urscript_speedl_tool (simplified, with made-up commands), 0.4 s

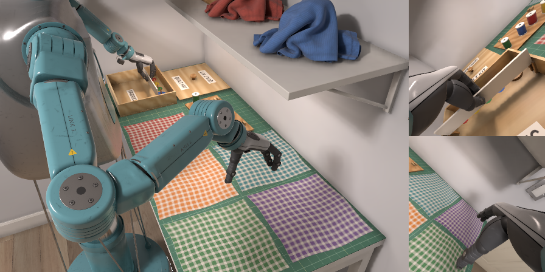R 88 557 607, 0 100 0, 91 0 41, 96, tips 15 -12 123, 21 106 124, 4 106 125. L -283 711 1426, 9 100 4, -93 9 -36, 0, tips 16 -38 124, 20 -52 126, 5 -53 125. Base. Camera 1587, -2 59 80, 100 4 0

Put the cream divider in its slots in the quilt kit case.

right: speedl(in_tool([0.000, 0.000, 0.000, 0.00, 0.00, 0.00]), a=5)
right: rq_move(0)
right: set_thumb([0.000, 0.000, 0.000])
right: set_index([0.000, 0.000, 0.000])
right: set_middle([0.000, 0.000, 0.000])
left: speedl(in_tool([0.000, 0.003, 0.024, 0.00, 0.00, 0.00]), a=5)
left: rq_move(255)
left: set_thumb([0.000, 0.000, 0.000])
left: set_index([0.000, 0.000, 0.000])
left: set_middle([0.000, 0.000, 0.000])
set_base([0.000, 0.000, 0.000])
